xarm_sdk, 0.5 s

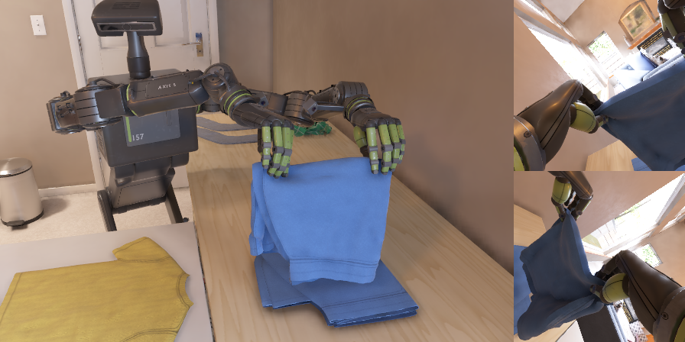R 709 78 1088, 50 -13 -86, 81 44 40, 2, tips 17 33 124, 22 52 126, 2 48 126, -13 47 122, -28 49 109. L 773 256 1079, 60 -20 -78, -73 25 -63, 3, tips 15 -32 124, 22 -50 125, 4 -50 127, -13 -48 122, -28 -49 109. Base. Camera 1350 -303 1423, -81 42 -41, 47 88 -2
right.set_servo_cartesian([708.5, 78.2, 1087.7, 155.1, 18.9, 109.9])
right.set_gripper_position(14)
right.move_thumb(17.4, 33.4, 124.4)
right.move_index(21.8, 51.6, 126.1)
right.move_middle(1.9, 48.3, 125.9)
right.move_ring(-13.0, 47.4, 121.5)
right.move_little(-27.6, 49.3, 109.3)
left.set_servo_cartesian([773.4, 255.9, 1079.1, -140.9, 0.0, -108.7])
left.set_gripper_position(27)
left.move_thumb(15.3, -31.7, 124.3)
left.move_index(21.7, -49.5, 125.4)
left.move_middle(3.7, -49.9, 127.1)
left.move_ring(-12.9, -47.8, 121.8)
left.move_little(-28.0, -49.1, 109.3)
base.move(0.0, 0.0, 0.0)

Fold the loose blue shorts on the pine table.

right.set_servo_cartesian([718.7, 66.7, 1085.8, 155.2, 22.7, 107.6])
right.set_gripper_position(0)
right.move_thumb(20.0, 70.7, 106.3)
right.move_index(18.6, 28.0, 114.6)
right.move_middle(4.8, 37.4, 120.1)
right.move_ring(-12.8, 46.8, 121.2)
right.move_little(-27.5, 50.1, 109.3)
left.set_servo_cartesian([783.0, 246.4, 1077.3, -139.0, 0.0, -108.6])
left.set_gripper_position(0)
left.move_thumb(19.9, -70.0, 106.3)
left.move_index(18.1, -27.5, 114.1)
left.move_middle(4.8, -36.2, 119.1)
left.move_ring(-12.5, -47.1, 122.1)
left.move_little(-27.5, -49.4, 109.3)
base.move(-0.2, -0.2, 0.0)
